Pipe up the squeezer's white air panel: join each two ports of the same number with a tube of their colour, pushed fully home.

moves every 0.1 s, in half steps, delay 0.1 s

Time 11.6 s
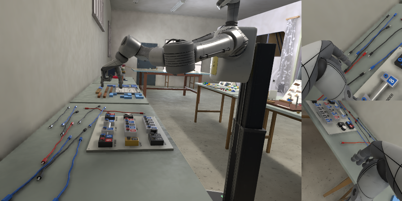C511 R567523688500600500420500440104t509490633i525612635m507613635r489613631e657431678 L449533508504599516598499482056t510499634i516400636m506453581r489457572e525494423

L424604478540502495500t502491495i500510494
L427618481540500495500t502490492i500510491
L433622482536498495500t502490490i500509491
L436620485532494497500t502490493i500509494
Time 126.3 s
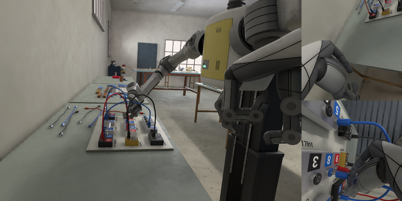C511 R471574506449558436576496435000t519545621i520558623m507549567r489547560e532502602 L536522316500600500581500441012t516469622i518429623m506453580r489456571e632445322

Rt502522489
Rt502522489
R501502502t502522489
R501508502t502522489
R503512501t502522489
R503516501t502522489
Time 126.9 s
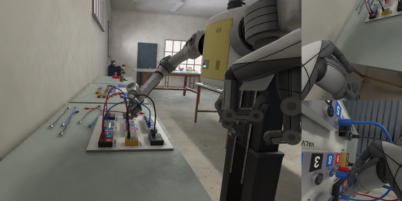C511 R471576507449558436576496435000t519545621i520558623m507549567r489547560e532503602 L536522316500600500581500441012t516469622i518429623m506453580r489456571e632445322

R502514499t502520491i504481488
R503516501t502522489i504479486
R501516502t502522489
Rt502522489
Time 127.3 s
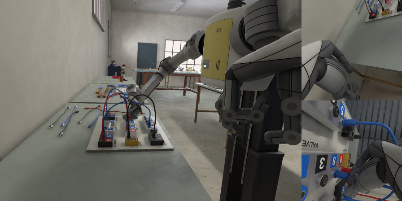C511 R472578506449557436576496435000t519545621i520558622m507549567r489547560e532505601 L536522316500600500581500441012t516469622i518429623m506453580r489456571e632445322

Rt502522490
Rt502522490
Rt502522490
R501510502t502522490
R501502502t502522490
R501496502t502520491i504481488m500500501r500500501
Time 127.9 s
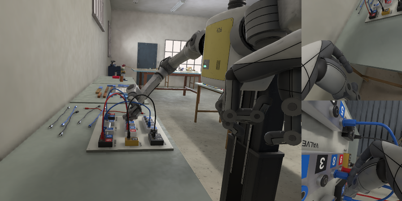C511 R472578506449558436576496435000t519545621i520558622m507549567r489547560e532505601 L537522316500600500581500441012t516469622i518429623m506453580r489456571e631445322

Rt501509496i502491494m500499504r500499504
Rt498494500i499505499m500500507r500499506
Rt498486501i498513501m500499511r500497508
Rt497485502i497513502m500499508r500498508
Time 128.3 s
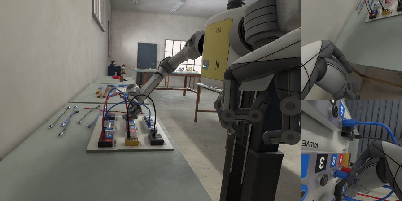C511 R471577507449558436576496435000t519544621i520559622m507548571r489546564e532504601 L536522316500600500581500441012t516469622i518429623m506453580r489456571e632445322

Rt498490501i497512502
Rt499497500i499503500m500500502
Ri500499500
R505494506t500501500
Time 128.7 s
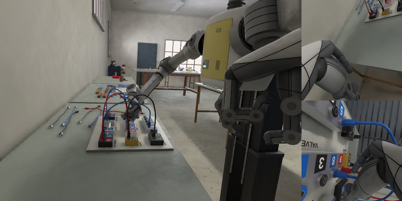C511 R471577507449558436576496435014t516530622i517573624m507547580r489543571e532504601 L536522316500600500581500441012t516469622i518429623m506453580r489456571e632445322

R513482521500502500500
R518470540502508499500
R516462563503518496500
R500458580504532496500
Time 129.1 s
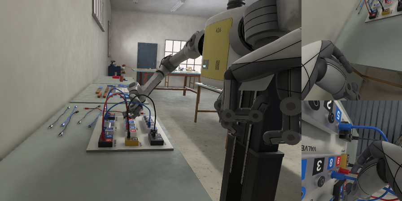C511 R473574511447559438574496433012t516531622i518571624m507547580r489544571e536500604 L536522316500600500581500441012t516469622i518429623m506453580r489456571e632445322

R474462591507550492500
R451472594508564489500
R437482588508570489500
R427488577507570487500
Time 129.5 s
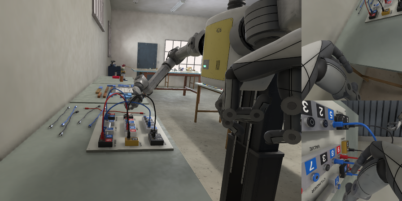C511 R468566530434565462547496412012t516531622i518571624m507547580r489544571e547486610 L537522316500600500581500441012t516469622i518429623m506453580r489456571e632445322

R421488565505570484500
R417488549505568479500
R412486531503568474500
R410484516498564470500
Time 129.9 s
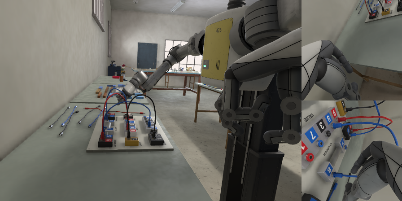C511 R451565546434575499498497400012t516531622i518571624m507547580r489544571e546482610 L536522316500600500581500441012t516469622i518429623m506453580r489456571e631445322

R413482501494560470500e409466474
R415480491490556467500e413480470
R417484477484554463500e410490463
R415486465478552462500
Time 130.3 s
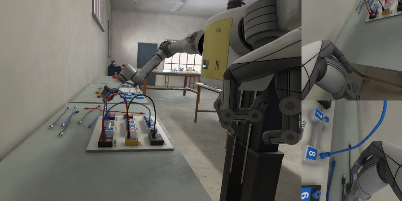C511 R433562549458589520454499411012t516531622i518571624m507547580r489544571e528476605 L536522316500600500581500441012t516469622i518429623m506453580r489456571e631445322

R413492452472550463500
R416502444469548464500
R417514434463546467500
R420526426458544470500
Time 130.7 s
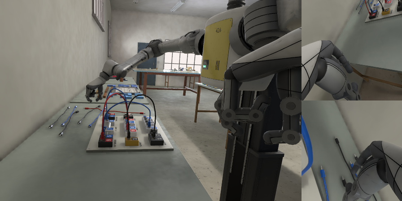C511 R416562539492599510425500434012t516531622i518571624m507547580r489544571e508478594 L536522316500600500581500441012t516469622i518429623m506453580r489456571e632445322

R425540417452542472500
R431550412453538477500
R439556414453532481500
R448562419455528487500
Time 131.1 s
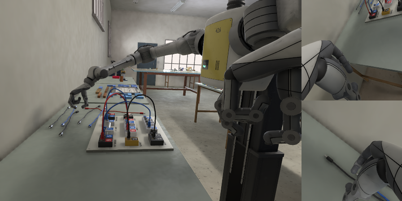C511 R401570521512596476408501460012t516531622i518571624m507547580r489544571e492490579 L536522316500600500581500441012t516469622i518429623m506453580r489456571e632445322

R456562430462526490500
R465558444470520493500
R476552456476516497500
R484550468484512499500
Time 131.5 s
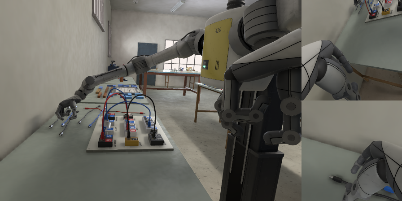C511 R391582504514584447403501476012t516531622i518571624m507547580r489544571e486507562 L536522316500600500581500441012t516469622i518429623m506453580r489456571e632445322

R491540482491508500500
R498530492496504500500
R501516497
hold
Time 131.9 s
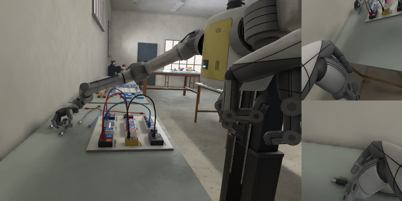C511 R388591499512578439402501482012t516531622i518571624m507547580r489544571e485516552 L536522316500600500581500441012t516469622i518429623m506453580r489456571e632445322

hold
hold
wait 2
R501496502
hold
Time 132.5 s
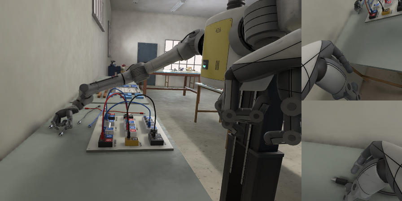C511 R388592499511578439402500482012t516531622i518571624m507547580r489544571e485517551 L536522316500600500581500441012t516469622i518429623m506453580r489456571e632445322

R503496501
hold
hold
R503506501
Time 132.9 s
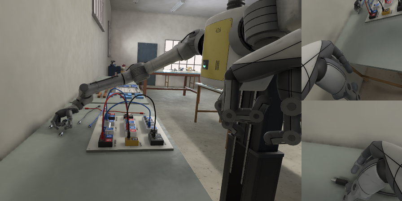C511 R388592499511578439402500482012t516531622i518571624m507547580r489544571e485516551 L536522316500600500581500441012t516469622i518429623m506453580r489456571e632445322

R504514498498502501500
R505518497
R505518497t500502500i500498500
R504514498i500497499
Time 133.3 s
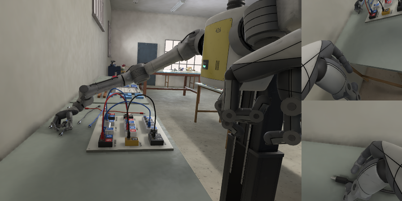C511 R388595498511578438401500483012t516531622i518571624m507547580r489544571e485518549 L536522316500600500581500441012t516469622i518429623m506453580r489456571e632445322

R503510501t501510497i502490496m500500498r500500498
Rt500502500i500498500m499500500r500499500
R503500501t500507498i501494498m500500499r500500499
Rt499497501i499503502m500500501r500500501
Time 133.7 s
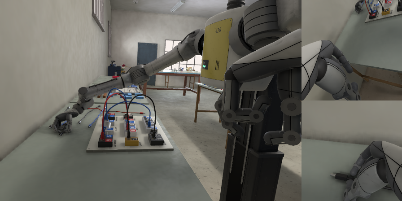C511 R388597498511578438401500483003t518537621i519564622m507547579r489543570e485520546 L536522316500600500581500441012t516469622i518429623m506453580r489456571e632445322

Rt500501501i500499501
R504498503t500502502i500498502
hold
Rt500504500i500495500
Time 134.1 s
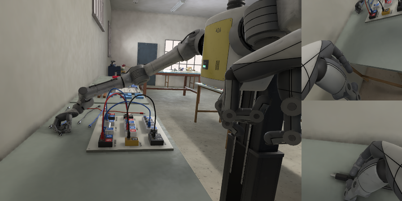C511 R388597498511578438401500483001t518538622i519564624m507547580r489543571e485520546 L536522316500600500581500441012t516469622i518429623m506453580r489456571e632445322

Rt501505500i501495500
R503500501t501505500i501495500
Rt501505500i501495500
Rt500503500i500494499
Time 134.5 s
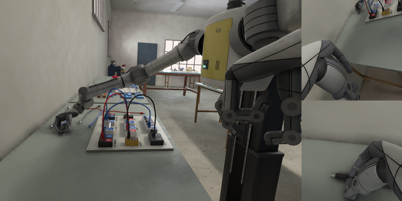C511 R388597498511578438401500483000t518542623i520560625m507547580r489543571e485520546 L536522316500600500581500441012t516469622i518429623m506453580r489456571e632445322

Rt501510496i501490495m500500499r500500499
Rt503520490i504481488m500500497r500500497
Rt504528485i506475482m500500496
Rt503526486r500500497
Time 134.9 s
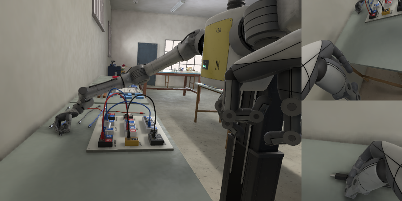C511 R388597498511578438401500483000t518543622i519558624m507547578r489543569e485520546 L536522316500600500581500441012t516469622i518429623m506453580r489456571e632445322

Rt503526487i505476484m500500497r500500497
Rt503522489i505479486m500500497r500500497
Rt501517493i503484491m500500497r500500497
Rt501511496i502489494m500500497r500501497
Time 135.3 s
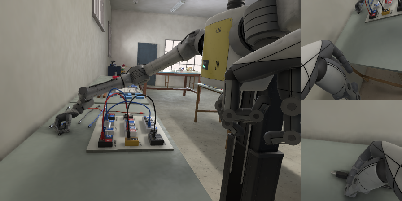C511 R388597498511578438401500483000t519545622i520557623m507547574r489543566e485520546 L536522316500600500581500441012t516469622i518429623m506453580r489456571e632445322

Rt501511496m500500497r500501497
Rt501514494i502486492m500500497r500501497
Rt502516492i504484490m500500497
Rt502516493m500501497r500501498
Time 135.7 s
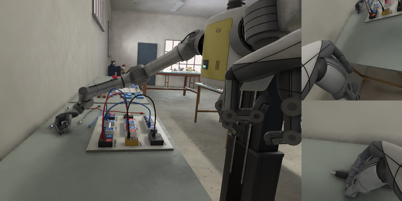C511 R388597498511578438401500483000t519545622i522558624m507547570r489545562e485520546 L536522316500600500581500441012t516469622i518429623m506453580r489456571e632445322

Rt501513494i500486492
Rt501513494i502488493m500502499r500502499
Rt501514494i502486492
Rt502516493i498485491
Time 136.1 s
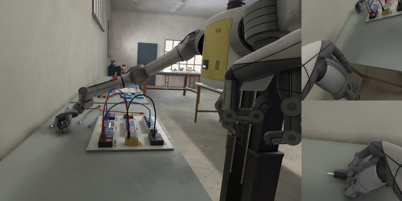C511 R388597498511578438401500483000t519545622i526556624m507549567r489546560e485520546 L536522316500600500581500441012t516469622i518429623m506453580r489456571e632445322

Rt501511495i496489494
Rt501513494i500487492
Rt501513495i501487493
Rt502515493i502485491
